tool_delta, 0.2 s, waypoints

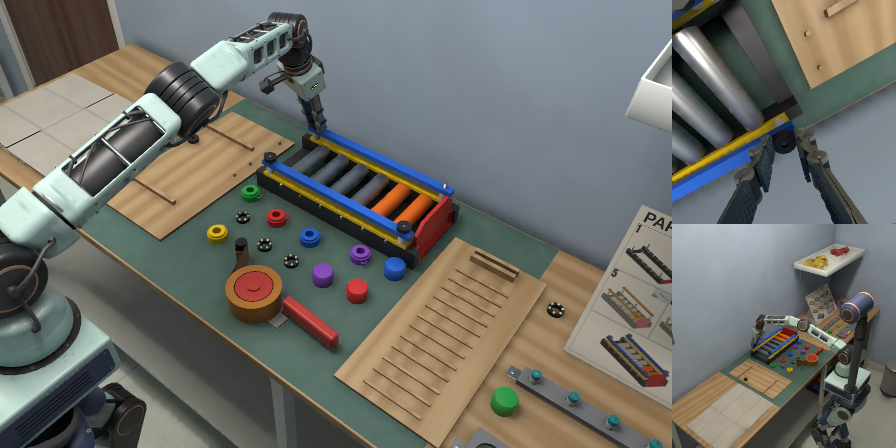R -32 810 1179, 19 95 26, -63 -9 77, 28. Base. Camera 924, 2 70 71, 100 -2 0

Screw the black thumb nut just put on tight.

R500499499500500557497 B500500500
